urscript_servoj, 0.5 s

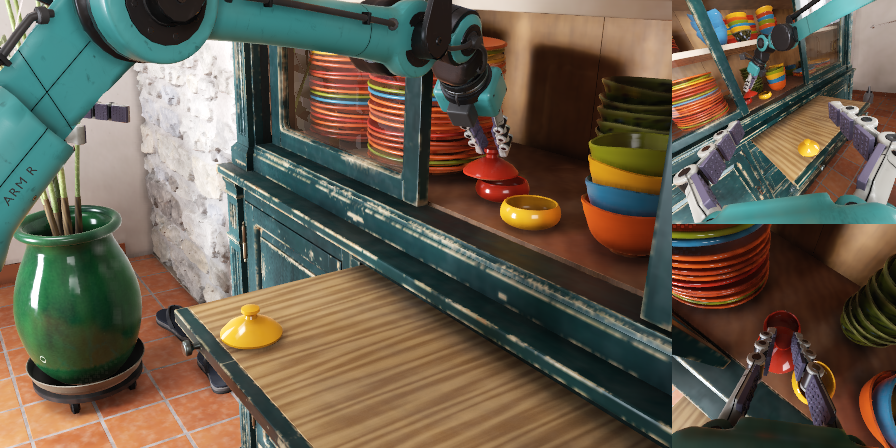R joints -16 49 99 12 44 164, 861 98 216, 65 33 -68, 46 -89 0, 23. L joints 66 -4 145 86 105 88, 336 254 274, 77 -63 -7, -64 -77 -1, 116. Torso joints 87. Camera 130 -671 457, 48 81 -34, 86 -51 0
servoj([-0.2790, 0.8514, 1.7291, 0.2065, 0.7637, 2.8595]) # right
rq_move(204) # right
servoj([1.1459, -0.0741, 2.5382, 1.4981, 1.8337, 1.5397]) # left
rq_move(0) # left
set_torso([0.087])

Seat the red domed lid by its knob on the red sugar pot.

servoj([-0.2943, 1.1111, 1.5528, 0.1922, 0.7511, 2.8790]) # right
rq_move(255) # right
servoj([1.1482, -0.0746, 2.5386, 1.4993, 1.8367, 1.5393]) # left
